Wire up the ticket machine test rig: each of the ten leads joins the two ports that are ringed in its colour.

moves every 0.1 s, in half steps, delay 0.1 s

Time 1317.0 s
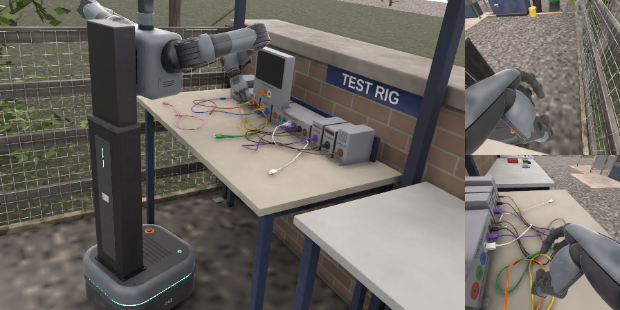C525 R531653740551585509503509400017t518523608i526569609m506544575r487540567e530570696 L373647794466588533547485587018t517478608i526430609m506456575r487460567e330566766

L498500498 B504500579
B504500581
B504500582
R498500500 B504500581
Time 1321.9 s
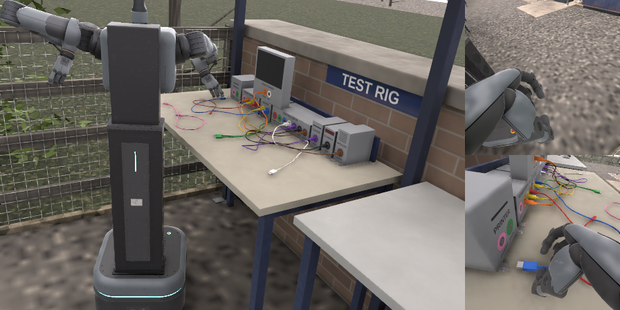C525 R497680836543588520531506405016t518524608i526569609m506544575r487540567e475604772 L301647737453588501474485595018t517478608i526430609m506456575r487460567e290566691

R506508505
R506508503
R506508501
R506506501502500500500e490522495
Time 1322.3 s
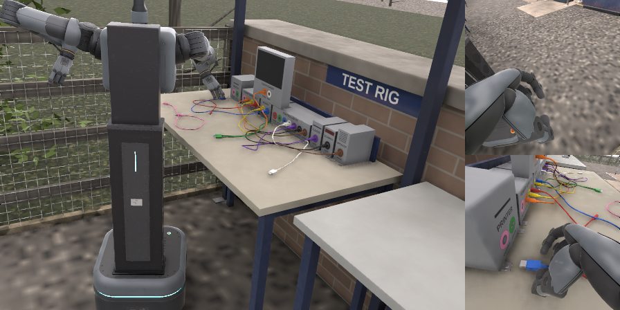C525 R499681837543588520530506405016t518524608i526569609m506544575r487540567e470609771 L301647737453588501474485595018t517478608i526430609m506456575r487460567e290566691

Re498516496
hold
R500502500
hold
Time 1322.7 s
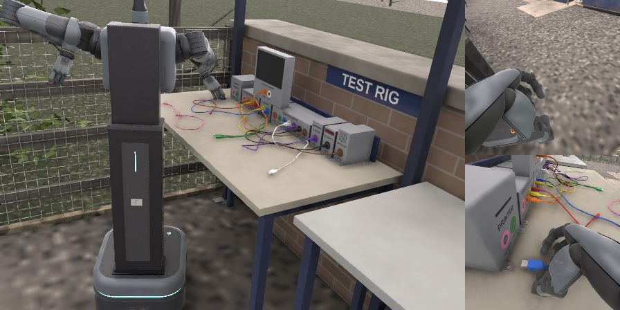C525 R499682837543588520530507405016t518524608i526569609m506544575r487540567e469611770 L301647736453588501474485595018t517478608i526430609m506456575r487460567e290565691

hold
R498492500e521474510
R494484495e538450518
R491478491e536444516
R483476492500500500500e527452509
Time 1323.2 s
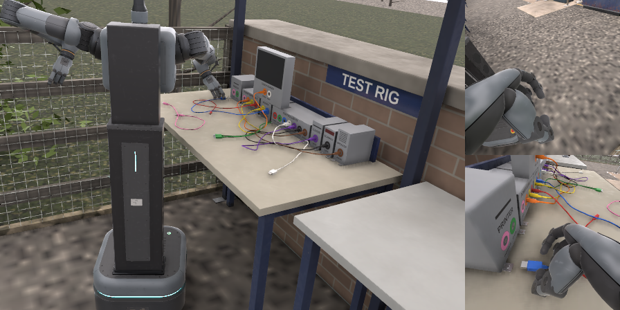C525 R499681836544588520530506405016t518524608i526569609m506544575r487540567e474606772 L301647737453588501474485595018t517478608i526430609m506456575r487460567e290566691

R487488491
R487498493
hold
hold
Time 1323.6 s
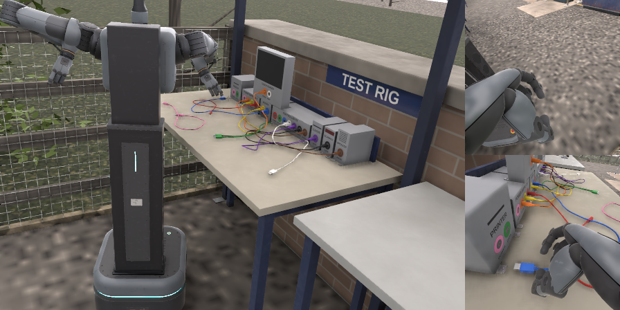C525 R495678835544588520530507405016t518524608i526569609m506544575r487540567e477599773 L301647736453588501474485595018t517478608i526430609m506456575r487460567e290566691

hold
hold
R506500503t500501500i500499500
R513498507t500502500i500497499r500500499
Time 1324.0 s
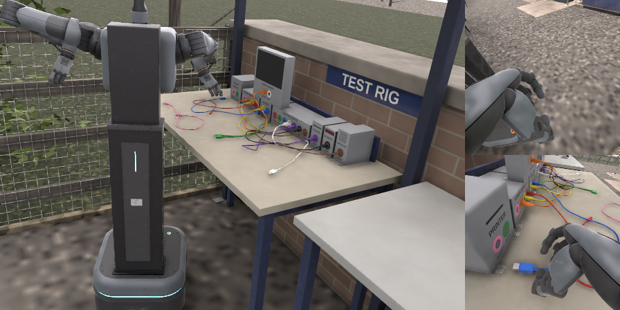C525 R495678835544588520530507405016t518524608i526568609m506544575r487540567e477599773 L301647736453588501474485595018t517478608i526430609m506456575r487460567e290566691

R523500515498500502500t500501500i500499500
R528502517
R519502510e471552487
Re493524493
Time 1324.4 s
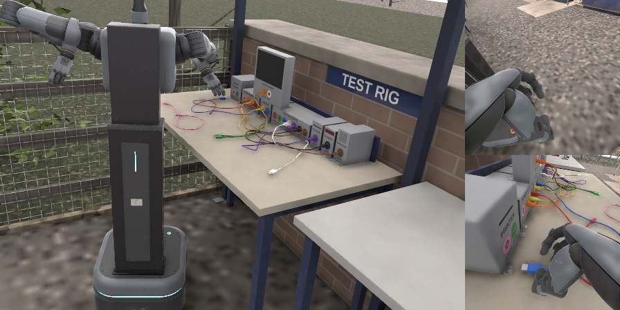C525 R500678837543589518530506405013t518526608i526567609m506544575r487540566e472607772 L301647736453588501474485595018t517478608i526430609m506456575r487460567e290566691

hold
hold
hold
R504502500
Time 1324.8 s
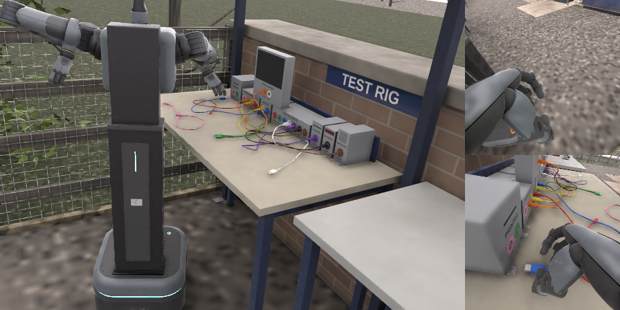C525 R500678838543588519530506405014t518526608i526567609m506544575r487540566e471610771 L301647736453588501474485595018t517478608i526430609m506456575r487460567e290566691

R504502500e511502495
Re513502495
hold
R500500500500500502500
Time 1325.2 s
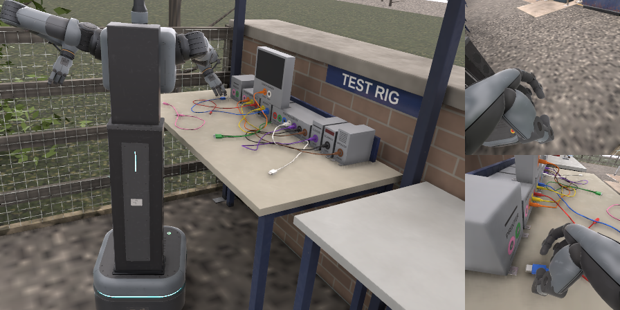C525 R501678838543588519530506405014t518526608i526567609m506544575r487540566e473610771 L301647736453588501474485595018t517478608i526430609m506456575r487460567e290566691

hold
hold
R502500496500502500500e505480507
R496498496500500502500e513460511
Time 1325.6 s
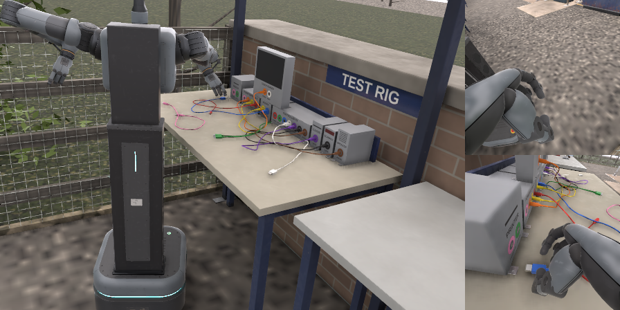C525 R501678837543589518529506405014t518526608i526567609m506544575r487540566e473609771 L301647736453588501474485595018t517478608i526430609m506456575r487460567e290566691

R489498495e513458511
R483498492
R481498490
R481500488r500500501
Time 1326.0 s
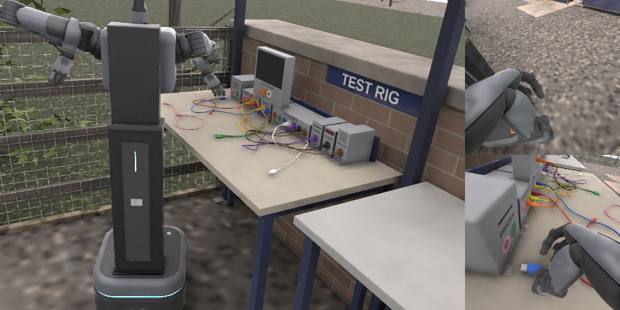C525 R498678836542589519530506405014t518526608i526567609m506544575r487540566e476600773 L301647737453588501474485595018t517478608i526430609m506456575r487460567e290566691

R481500486
R479498488
R483498488
R485500490
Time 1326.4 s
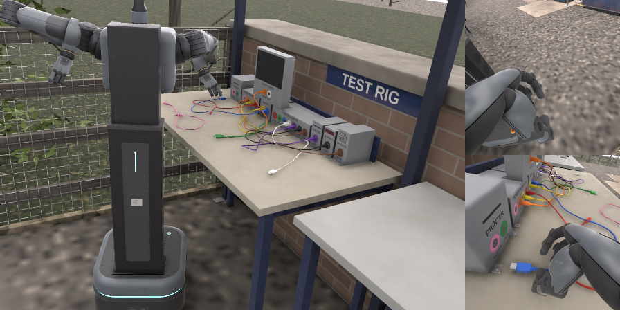C525 R494678833542589519530506405014t518526608i526567609m506544575r487540567e477595774 L301647736453588501474485595018t517478608i526430609m506456575r487460567e290566691

R489500493
R492500495
hold
hold
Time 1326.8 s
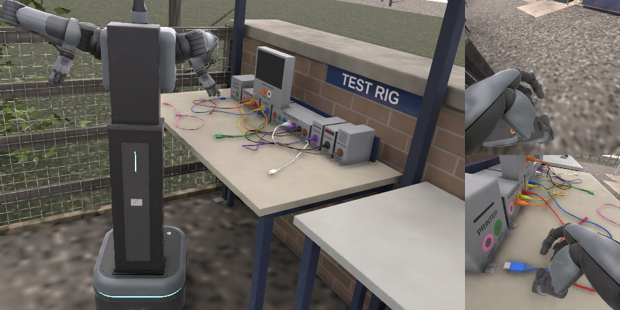C525 R492678832542589519530506405014t518526608i526567609m506544575r487540567e478594774 L301647736453588501474485595018t517478608i526430609m506456575r487460567e290566691

hold
R504496500
R508490505
R511492509e504510496
R515500510e500520498
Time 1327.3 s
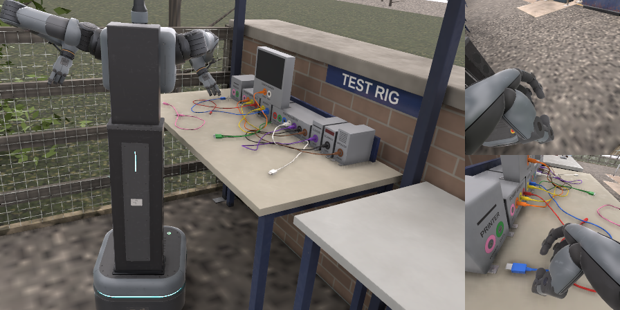C525 R493676833541589519530506405014t518526608i526567609m506544575r487540567e478595774 L301647736453588501474485595018t517478608i526430609m506456575r487460567e290566691

R513506507e496522498
R508508505e496520500
hold
R500502500
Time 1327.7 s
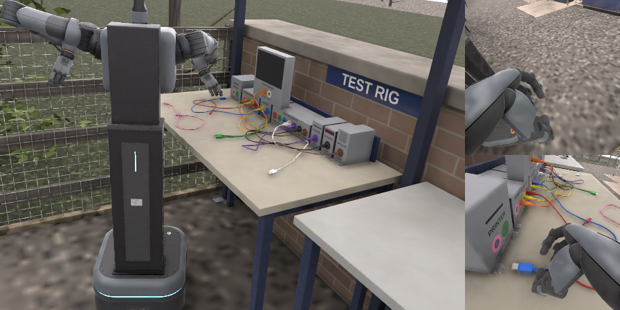C525 R495678834542589519530506405014t518526608i526567609m506544575r487540567e478598773 L301647737453588501474485595018t517478608i526430609m506456575r487460567e290566691

hold
R500500500
hold
R494500497500500498500
R490502495
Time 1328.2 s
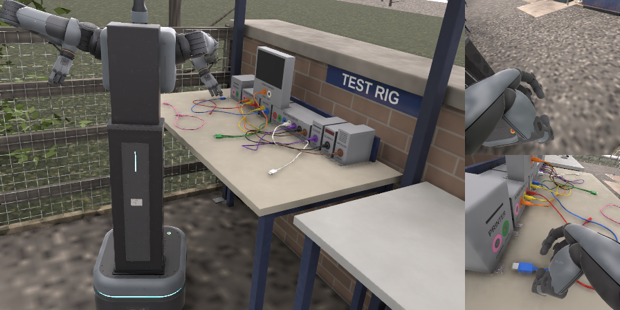C525 R495678834542589519530506405014t518526608i526567609m506544575r487540567e477598773 L301647737453588501474485595018t517478608i526430609m506456575r487460567e290566691

R489508495
R489514495
R492516495
R496512498
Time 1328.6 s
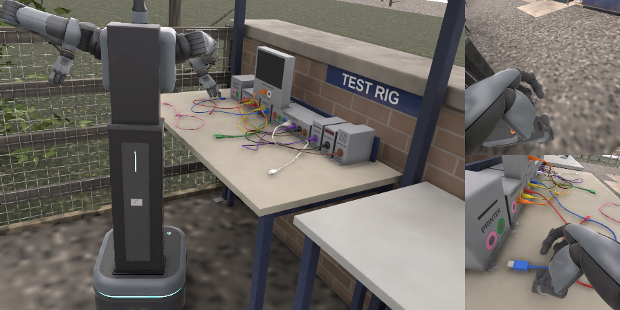C525 R492680833542589519530506405014t518526608i526567609m506544575r487540567e476600773 L301647736453588501474485595018t517478608i526430609m506456575r487460567e290566691

hold
hold
hold
R500502498498498500500
R500504498
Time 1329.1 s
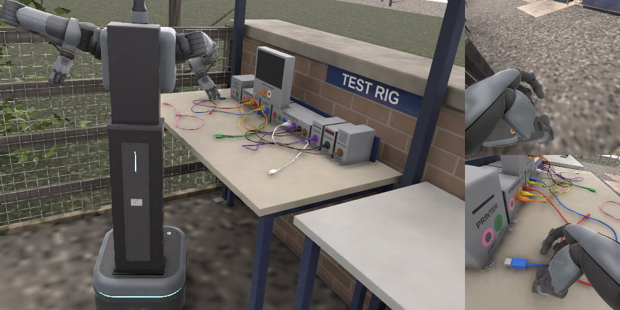C525 R492681833542589519530506405014t518526608i526567609m506544575r487540567e476600773 L301647736453588501474485595018t517478608i526430609m506456575r487460567e290566691

R500508498500500502500
R500508500
R500508500
R500508500
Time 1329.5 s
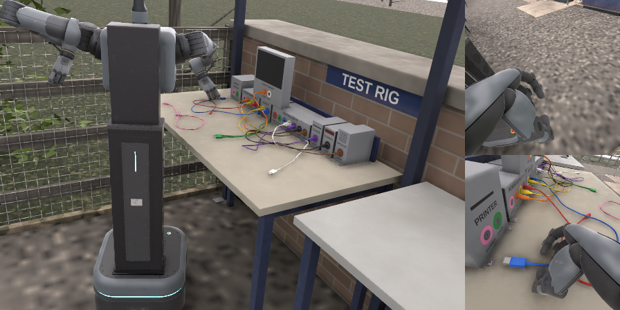C525 R492683833542589518530506405014t518526608i526567609m506544575r487540567e475602773 L301647737453588501474485595018t517478608i526430609m506456575r487460567e290566691

R500508500
R500508500
R500506500
R500506500
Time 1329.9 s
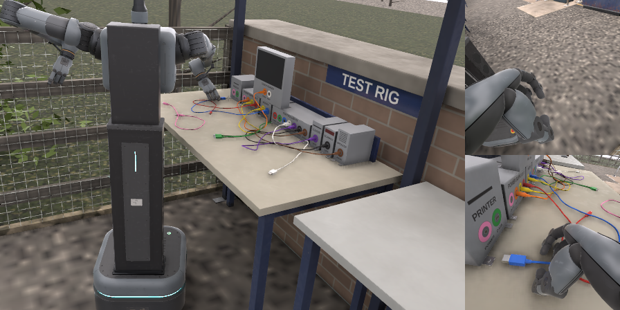C525 R492684833542589518530506405014t518526608i526567609m506544575r487540567e475604772 L301647737453588501474485595018t517478608i526430609m506456575r487460567e290566691

R500508500
R500510500
R500500500
hold
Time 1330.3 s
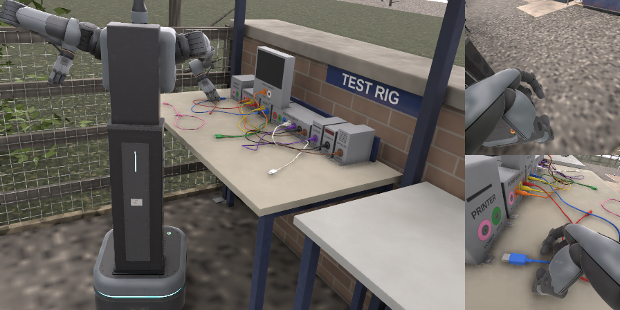C525 R492685833541589519530506405014t518526607i526567609m506544575r487540567e474605772 L301647736453588501474485595018t517478608i526430609m506456575r487460567e290566691

Rt499500500r500500499
hold
hold
hold
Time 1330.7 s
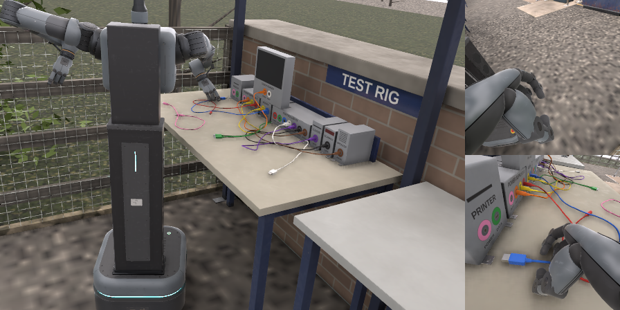C525 R492685833541589518530505405014t517526607i526567609m506544575r487540566e474604772 L301647736453588501474485595018t517478608i526430609m506456575r487460567e290566691

R504500502
R506500503500502498500r500500501
R510500505
R511500505
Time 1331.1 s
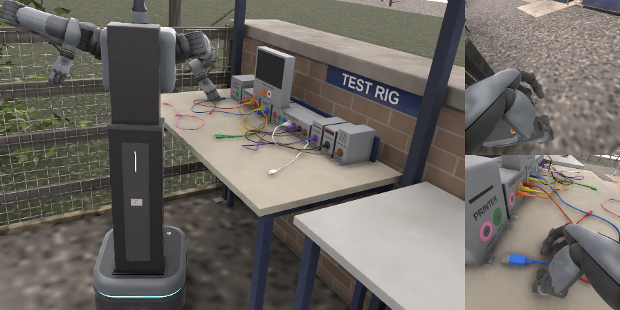C525 R493685833542589518530505405014t517526607i526567609m506544575r487540567e473606772 L301647736453588501474485595018t517478608i526430609m506456575r487460567e290566691

R513502507
R517502508
R518502504
R515500506e509520491
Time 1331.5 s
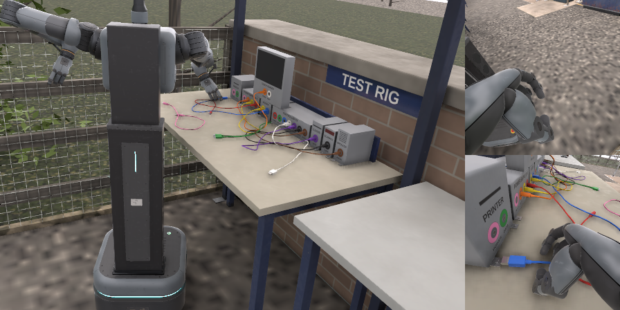C525 R496685835542589518530505405014t517526607i526567609m506544575r487540567e470612770 L301647736453588501474485595018t517478608i526430609m506456575r487460567e290566691

R510500505502500500500e511516493
Re506506497
hold
hold
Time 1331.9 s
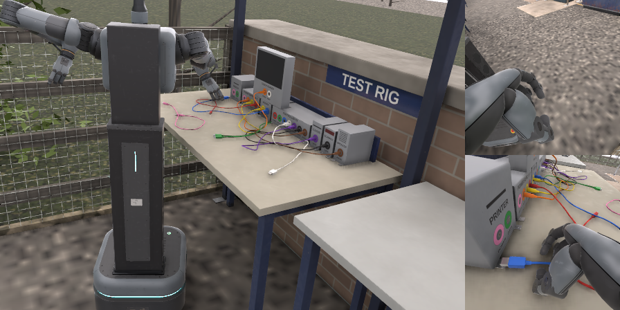C525 R497685835542589519530506405013t517526607i526567609m506544575r487540567e471614769 L301647736453588501474485595018t517478608i526430609m506456575r487460567e290566691

hold
Rt500505500i499495500
R500502500e504492502
R500504500i499495500e506484503
R500504498i499495500
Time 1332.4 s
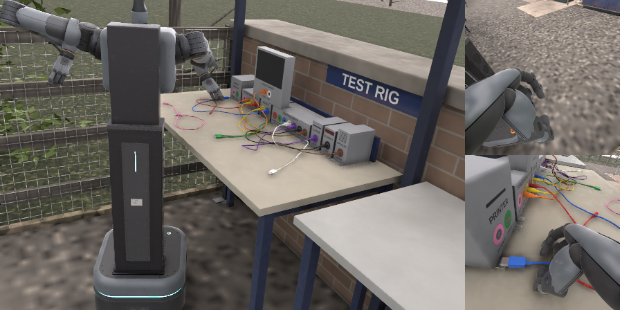C525 R497685835542589519530506405007t517530607i525563609m506544575r487540567e472612770 L301647736453588501474485595018t517478608i526430609m506456575r487460567e290566691

R500506498i499495500e498504498
Rt500501500i499495499e495518493
Rt500502500i499495499
Rt500503500i499495500
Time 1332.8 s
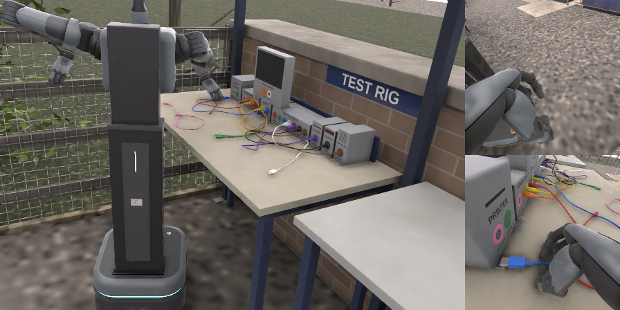C525 R497685835542589519530506405003t517531607i525557609m506544575r487540566e472613770 L301647736453588501474485595018t517478608i526430609m506456575r487460567e290566691

Rt500504500i500495500
Rt500504500i500495500
R504498498500500498500t500504500i500495499e503484506
R502488500t500504501i500495499e508460515
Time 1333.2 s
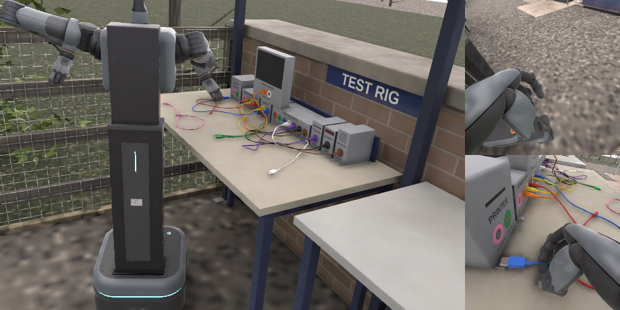C525 R497685835542589519530506405000t518535607i524551609m506544575r487540566e472612770 L301647736453588501474485595018t517478608i526430609m506456575r487460567e290566691

R500480502t500505500
R498474502t500504498i499495497
R500474500t502513493i499487491m500500497r500500497
R500476500t503520488i499481484
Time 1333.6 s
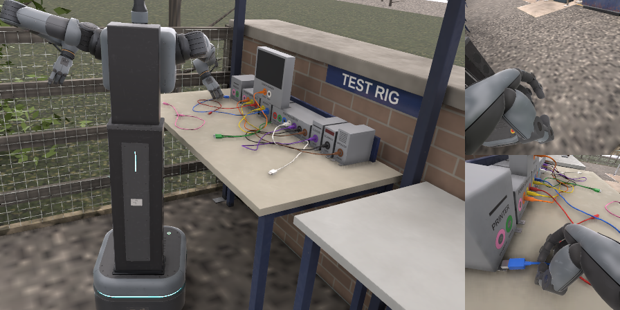C525 R497681835542589519530506405000t518536608i524551610m506544575r487540567e475602773 L301647737453588501474485595018t517478608i526430609m506456575r487460567e290566691

R500482500t503522487i498480483m500500497r500500497
R500490500m500500497r500500497
R500494500m500500497r500500497
Rm500500497r500500497
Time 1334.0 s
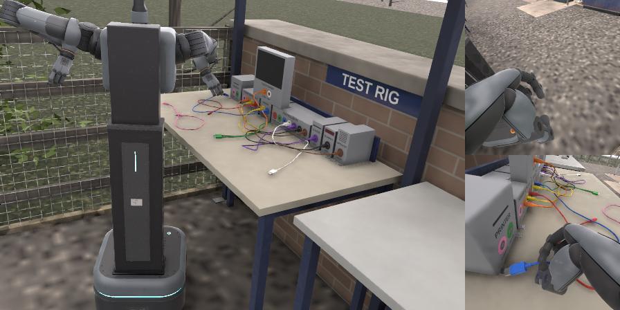C525 R497677836542589519530506405000t518537608i524549609m506544570r487540563e476598773 L301647737453588501474485595018t517478608i526430609m506456575r487460567e290566691

Rm500500497r500500497
Rm500500497
Rm500500497r500501497
Rm500500497
